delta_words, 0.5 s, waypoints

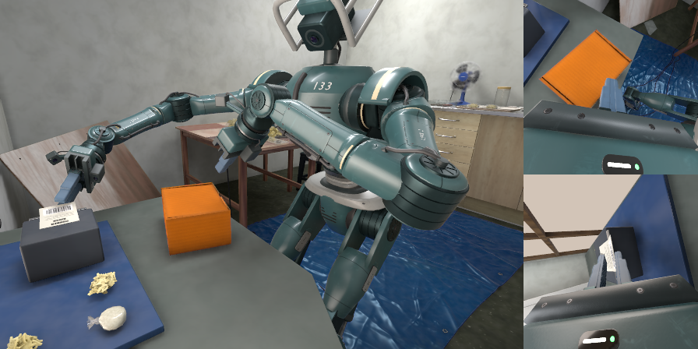R -424 254 592, 0 45 -89, -28 86 43, 16. L -91 197 666, -52 74 42, 63 0 78, 0. Base. Camera 358, 0 31 95, 100 -1 0

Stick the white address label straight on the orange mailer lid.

R right 0 close 16 L open 1 B500500500
